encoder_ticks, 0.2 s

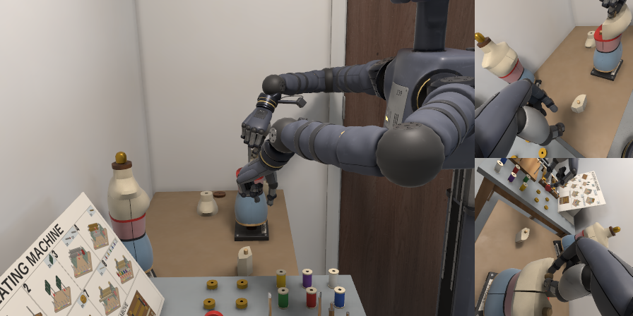R joints 68 70 -69 121 88 -53 -25, 471 -208 282, 21 -4 -98, 34 94 3, 2, tips 15 33 124, 16 57 126, 6 44 68, -10 41 60, -21 40 54. L joints 85 59 -94 122 75 -46 37, 460 121 262, -15 -21 -97, -82 57 0, 10, tips 14 -29 124, 15 -66 126, 6 -44 74, -10 -40 66, -21 -39 60. Torso joints 719. Base. Camera 488 1152 680, 3 -96 -29, -100 -2 -3
2818,2841,1259,3428,3047,1442,1758,2,15,33,124,16,57,126,6,44,68,-10,41,60,-21,40,54,3011,2724,981,3436,2903,1528,2465,10,14,-29,124,15,-66,126,6,-44,74,-10,-40,66,-21,-39,60,719,0,0,2048

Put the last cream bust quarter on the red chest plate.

2815,2839,1259,3421,3049,1444,1750,0,15,38,123,16,53,125,6,44,68,-10,41,60,-21,41,54,3011,2724,981,3435,2903,1528,2465,10,14,-29,124,15,-65,126,6,-44,74,-10,-40,66,-22,-39,59,719,0,0,2048
